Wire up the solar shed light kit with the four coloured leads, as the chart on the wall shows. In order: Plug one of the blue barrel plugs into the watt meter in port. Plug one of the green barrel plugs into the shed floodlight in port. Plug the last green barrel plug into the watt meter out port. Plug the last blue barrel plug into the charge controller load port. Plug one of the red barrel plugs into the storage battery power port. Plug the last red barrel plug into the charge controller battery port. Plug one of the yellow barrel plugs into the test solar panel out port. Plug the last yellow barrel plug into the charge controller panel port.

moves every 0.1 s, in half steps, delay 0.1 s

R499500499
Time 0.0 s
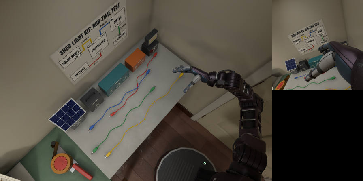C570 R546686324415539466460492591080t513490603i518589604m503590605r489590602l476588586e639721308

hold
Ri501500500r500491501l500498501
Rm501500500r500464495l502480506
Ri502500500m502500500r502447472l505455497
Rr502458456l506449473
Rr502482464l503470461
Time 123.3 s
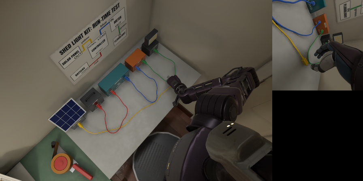C570 R553756350528588539430491571026t512520604i520559605m505559605r491534556l482533550e607673319

R501540498489508505500
R501536498493506503500
R500528500e489514498
R500518500
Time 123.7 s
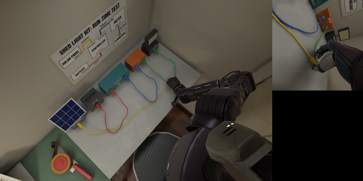C570 R554764349527591532434493575026t512520604i520559605m505559605r491534556l482533550e606677317

R499510502
hold
hold
hold
Rt500506500i500495500m500495500
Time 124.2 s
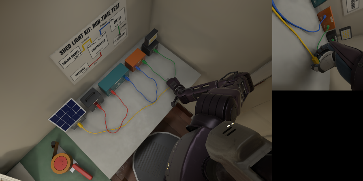C570 R554766349527591532434493575026t512520604i520559605m505559605r491534556l482533550e605678317

hold
Ri500494500m500495500
Rt500504500i500494500m500494500
Rt500504500i500494500m500495500
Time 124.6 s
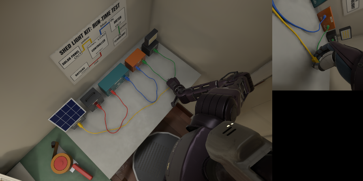C570 R554766349527591532434493575015t512525604i520553606m505553606r491534556l482533550e605678317

Rt500504500i500493500m500494500
Rt500501499i500496499m500499499
Rt501509497i499495498m500496498r500500499
Rt502517494i498492497m500493496r500500497l500500498
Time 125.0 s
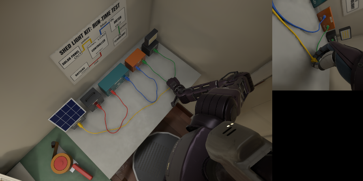C570 R554766349527591532434493575011t512526605i520549606m505550606r491534555l482533550e605678317

Rt503522491i498490496m499490495
Rt503521492l501500498
Ri498489495r500500498l501500498
Rr500500498
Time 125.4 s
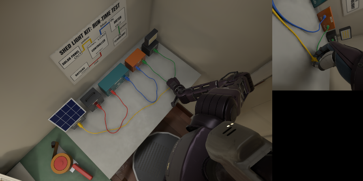C570 R554766349527591532434493575009t512528604i520549606m505550605r491534553l482533548e605678317

Rt502517494i498491497m500491496r500500498l500500498
Rt502514495i499493497m500493497r500500498l500500498
R500498500r500500498
R499490502498498499500r500501498l500501498
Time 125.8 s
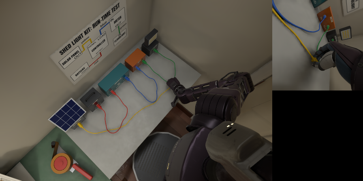C570 R554766349527591532434493575009t512528604i520549605m505549605r492533550l482533545e605678317

R496480499497496498500i498492498r500501498
R488462492496490492500
R477452480495484489500
R454458457496474488500
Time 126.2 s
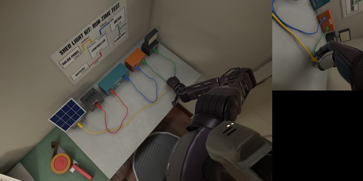C570 R553761349528591531430497572009t513528604i520550606m505549605r492534548l482534544e606675319

R431472437498466489500t501517495i499491497m500492497r500501499l500501499
R417482423501462491500t501515495i499492497m500493497
R414488424503460492500t501516495r500501499e469538496
R417490433503460492500t502515495r500501499
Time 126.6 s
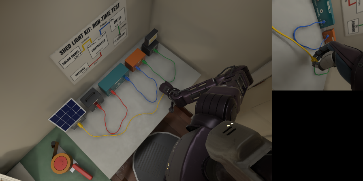C570 R540755336527589537416503554009t512528604i520549606m506550605r492535547l482535543e603675322

R423490446500460493500t502517494i498492497m499492496
R429492462500460493500t503519493i498491497m499491496
R430494475499460494500t503521492i498490496m499490495
R434494487499460494500
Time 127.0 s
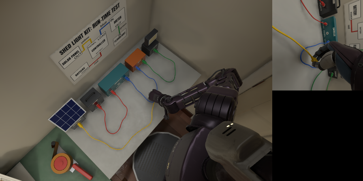C570 R525754327520587545405507529009t512528604i520549606m505549605r492536547l482535543e596682322

R437496494499460494500
R441496502499460494500
R442496507499460494500
R443494513499460494500
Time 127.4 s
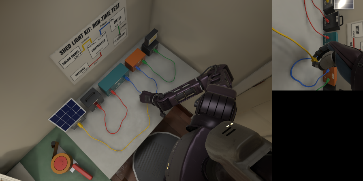C570 R512753327511587549401511502008t512528604i520549605m505549605r492536547l482535543e588683327

R442494514499460494500
R444496516499460494500
R446496517499460494500
R446496517498460496500
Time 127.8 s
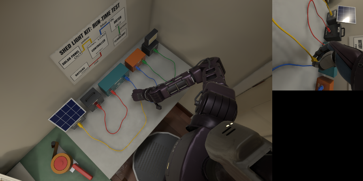C570 R501752330501587550405515475008t512528604i520549605m505549605r492536547l482535543e580680334

R446496517499460494500
R444498516499460494500
R447500515497460493500
R450504517497462493500
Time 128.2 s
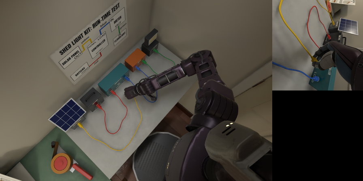C570 R490752333490587548416519449008t512528604i520549605m505549605r492536547l482535543e570677340

R456508516497468493500
R462512513496474495500
R471514512496478495500
R478514507498484496500t503518493i498491497m500492497
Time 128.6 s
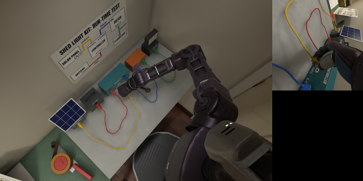C570 R481754337484589543429520432008t512528604i520549605m505549605r492536547l482535543e558673344

R485510504499490497500t503516494i498492497m500493497
R493504500498496499500i498493497
R498500499t502515495m499493497
hold
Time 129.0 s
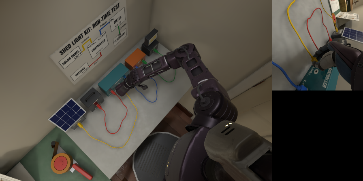C570 R478756338483589541434521428009t513528604i520550605m506550605r492536547l482535543e553672345

hold
hold
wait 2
R502500497
hold
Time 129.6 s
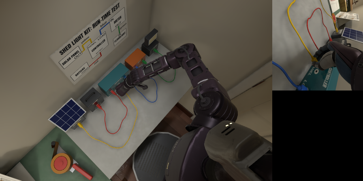C570 R478756338483589541434521428009t513528604i520550605m505550605r492536547l482535543e553672345

R502498497
hold
hold
hold
R501504506500496500500
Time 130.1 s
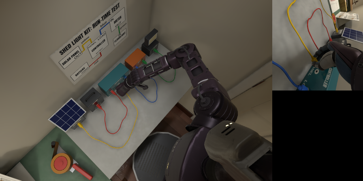C570 R479756338483589541434521428009t513528604i520550605m505550605r492536547l482535543e553672345

R503510514500494500500
R501510520502494501500
R498508518502496501500e485490504
R495504511
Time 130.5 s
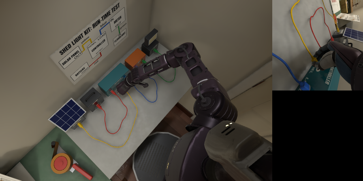C570 R479757341481589541436521426009t513528604i520550605m505550605r492536547l482535543e552671345

R493500507500498500500t500515495
R494500506
R494500506
R492498504
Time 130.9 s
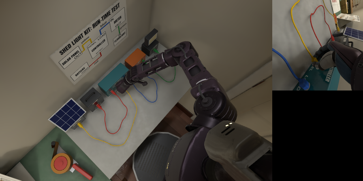C570 R478758343481589541437521425009t512528604i520549605m505550605r492536547l482535543e549670346

R491498506
hold
Rt501516495
Rt502518493i499491497m500492496
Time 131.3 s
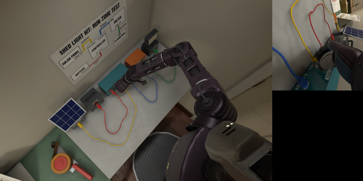C570 R477758344481589541437521425009t512528604i520549605m505549605r492536547l482535543e548670345

Rt501516495i499492498m500493497
hold
R498498499503500502500t502522491i498488496m499489495
R496500502506498506500t502526488i497487495m499488494
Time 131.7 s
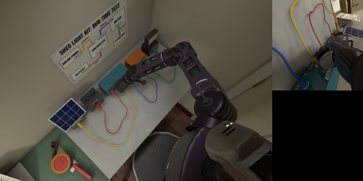C570 R477758344481589541437521425009t512528604i520550606m506549605r492536547l482535543e548670345

R495500504509498508500
R493498507511496512500
R492498509511498512500i498486494
R491498511511498512500
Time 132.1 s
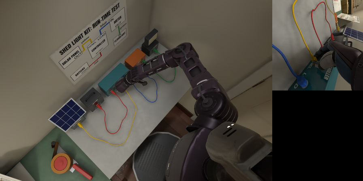C570 R476758344475585545437521425008t513529604i519550606m506550606r492536547l482535543e549671345

R489498512508498510500t501524489m498486493
R487498513
R487498513503500502500
R491498511
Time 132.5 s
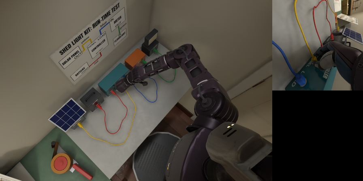C570 R475758346470582548437521425007t515530604i520550606m503549605r492536547l482535543e551672344

hold
Rt497524489m502488494
hold
hold
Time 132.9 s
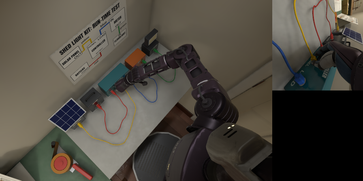C570 R475757346470582549437521425007t516530604i520550606m505549605r492536547l482535543e551672344

hold
Rt495523489m498488495
R499502502
R499502497
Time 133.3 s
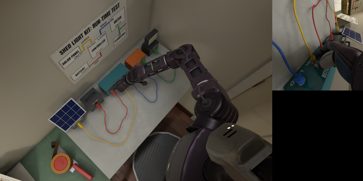C570 R475757346469582549437521425007t515530604i520550606m506549605r492536547l482535542e551672344

R503502495
R504500493t497518493i498489496m499491496
Rt499506498i500496499m500497499
Rt501499500i500501500m500501500
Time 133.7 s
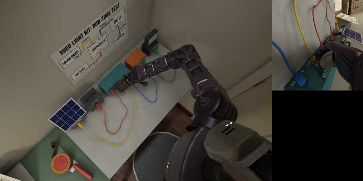C570 R475757346470582549437521425007t513530604i520551606m505550605r492536547l482535543e552673344

Rt501497500i500503500m501503500
Rt501495500i500505500m500505500
Rt500494500i500506499m500507500r500499503l500499503
Ri500503500m500506500
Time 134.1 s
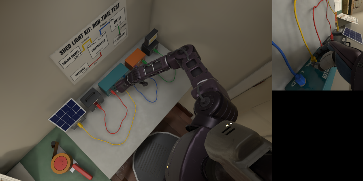C570 R476757345470582549437522425016t514525604i520555606m506553605r492536547l482535543e552673344

Rt499498501i500501500m500503500r500499506l500498505
Rr500499503l500499502
Rm500499500l500500501
Rr500500502l501500501
hold
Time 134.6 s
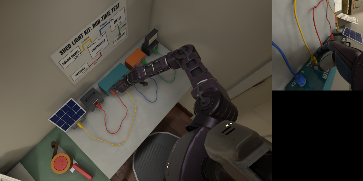C570 R476757345470582549437522425022t513522605i520557606m506557605r492534553l482533548e552673344

hold
R507484490r500500502l500500501
R512468482501500503500l500500502
R526446472500500507500
R540434462498500511500t499495500i500504500m500505500
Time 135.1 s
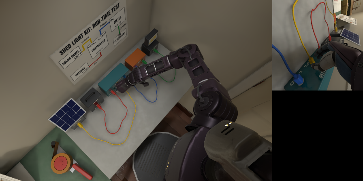C570 R477753343469581549437521425022t513522605i520557606m506557605r492534555l482533549e555672344

R557426451496502514500t499491500i500508500m500509500
R567432446492502516500
R573448441488502514500
R574466436486502510500
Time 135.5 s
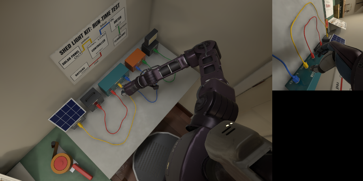C570 R488740334462580546434512426037t512514605i520564606m506565605r492534555l482533550e572667345

R567482439487502508500
R559492448488502507500
R544498459492500504500
R532500471493500503500
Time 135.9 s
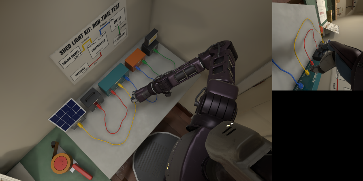C570 R501736323458582540433502426039t512513605i520565606m506565605r492534555l482533550e585663343

R516502484
hold
hold
hold
hold
